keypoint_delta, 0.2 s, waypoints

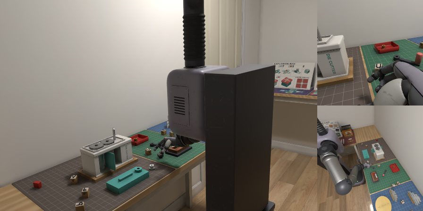R -32 488 1115, -78 59 -22, -28 0 96, 32, tips 13 9 105, 13 70 105, 5 37 62, -8 34 55. Base. Camera 552, -1 23 97, 100 5 0

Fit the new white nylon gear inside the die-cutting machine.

R504523471504496485496496491t500500500i500500500m500500500r500500499 B500500500
